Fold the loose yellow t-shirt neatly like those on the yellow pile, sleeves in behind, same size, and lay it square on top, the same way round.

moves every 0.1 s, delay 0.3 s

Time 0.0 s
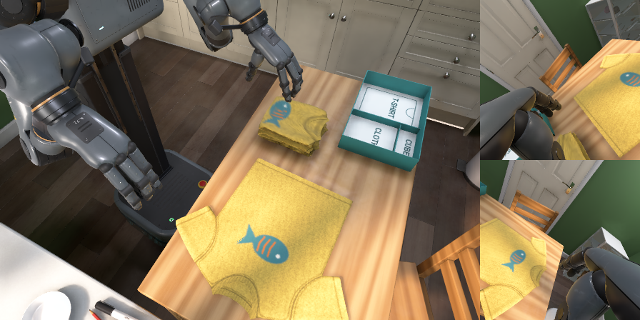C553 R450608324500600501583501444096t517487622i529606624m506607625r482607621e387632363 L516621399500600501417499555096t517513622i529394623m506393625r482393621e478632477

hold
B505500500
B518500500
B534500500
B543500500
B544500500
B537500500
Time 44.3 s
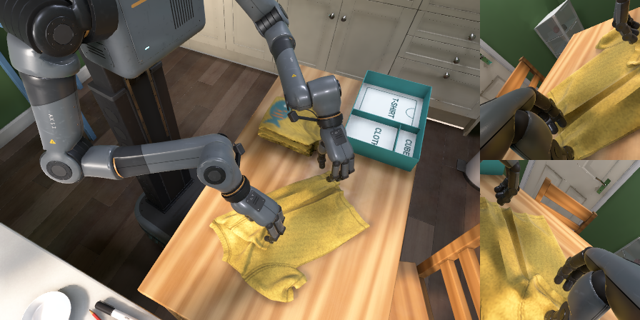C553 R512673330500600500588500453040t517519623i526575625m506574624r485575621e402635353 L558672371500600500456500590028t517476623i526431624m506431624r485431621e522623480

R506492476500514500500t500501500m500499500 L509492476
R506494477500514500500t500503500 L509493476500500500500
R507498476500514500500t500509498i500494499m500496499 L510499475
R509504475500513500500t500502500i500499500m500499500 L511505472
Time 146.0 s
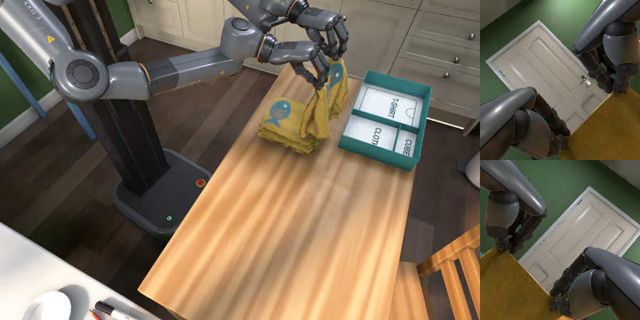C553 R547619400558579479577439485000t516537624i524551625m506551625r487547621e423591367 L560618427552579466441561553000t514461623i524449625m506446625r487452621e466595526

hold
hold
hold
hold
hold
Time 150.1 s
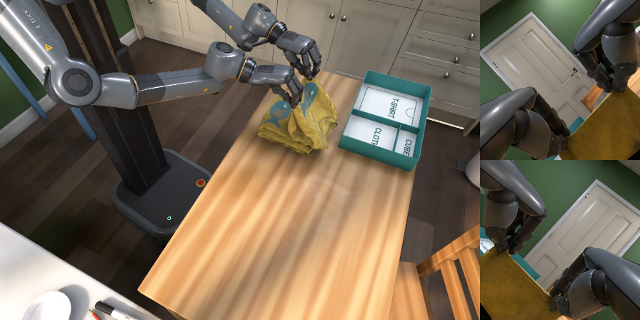C553 R534640406554582481581443484000t516537624i524551625m506551625r487547621e415597371 L547639433548582469438557554000t514461623i524449625m506446625r487452621e446601521

L498502501
hold
hold
R500500500
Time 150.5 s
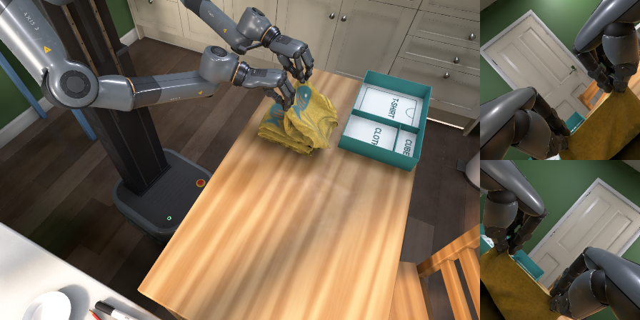C553 R530644408553583482581444483000t516537624i524551625m506551625r487547621e413598371 L544643435547583469437556554000t514461623i524449625m506446625r487452621e440602520

hold
hold
hold
R496505502 L496505502501500501500
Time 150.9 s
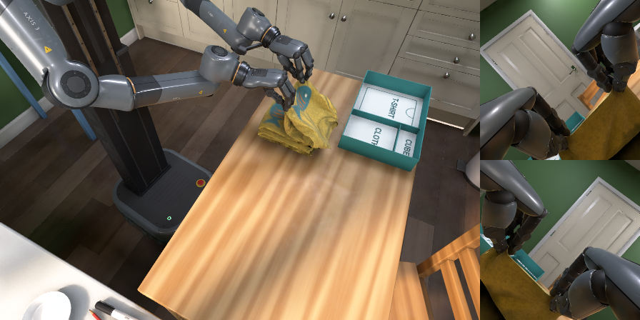C553 R531644408553583482581444483000t516537624i524551625m506551625r487547621e413598371 L544643435547583469437556554000t514461623i524449625m506446625r487452621e440602520

R491510504501500501500 L492510504
R489511505 L490512506
R489511506 L489511506500500501500
R490512505500500501500 L489511505
R491511505 L490512505501500501500
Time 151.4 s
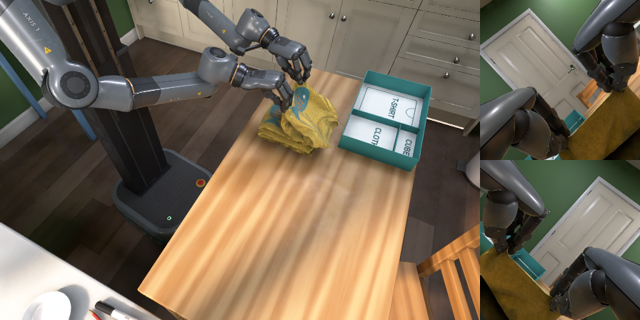C553 R529646409552583482582445483000t516537624i524551625m506551625r487547621e412599372 L542646436546583470436555554000t514461623i524449625m506446625r487452621e438602519

R491511505501500501500 L491512505501500502500
R490511505501500501500 L491512505
R491510505 L491510505
R493509504500500502500 L492508504501500501500
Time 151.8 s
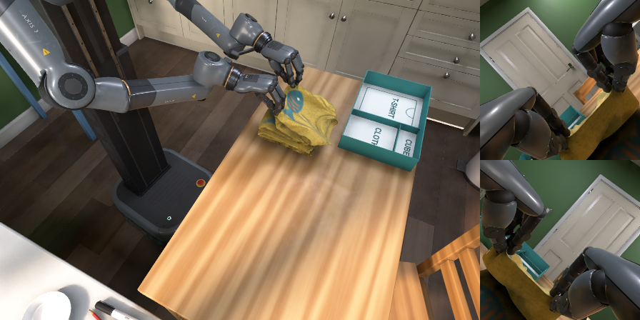C553 R524651411551584482582446483000t516537624i524551625m506551625r487547621e410600373 L537650438545584470436554554000t514461623i524449625m506446625r487452621e432603517

R493508503 L493509503
R494508503501500501500 L494509504501500501500
R494509503501500501500 L493508504500500501500
R494508504 L493508503500500501500
